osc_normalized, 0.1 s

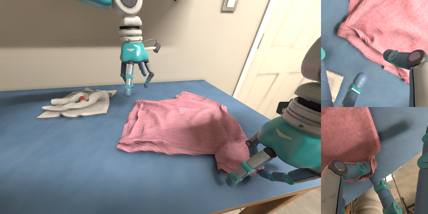R 291 -197 29, 1 0 -100, -97 -25 -1, 0, tips 0 -15 121, 83 0 119, 0 -2 122, -76 0 122. L 520 98 124, 3 -4 -100, -7 -100 3, 36, tips 0 25 123, 92 0 112, 0 -25 123, -96 0 108. Base. Head 3 32. Camera 168 4 254, 85 4 -53, 5 -100 0

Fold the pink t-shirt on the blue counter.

[-0.019, -0.018, 0.002, 0.001, 0.001, -0.023, 1.00, 0.000, 0.000, 0.000, 0.000, 0.000, 0.000, 0.000, 0.000, 0.000, 0.000, 0.000, 0.000, 0.002, -0.004, 0.001, 0.000, -0.006, -0.004, 0.42, 0.000, 0.000, 0.000, 0.000, 0.000, 0.000, 0.000, 0.000, 0.000, 0.000, 0.000, 0.000, 0.002, -0.003, 0.014, 0.000, 0.000]
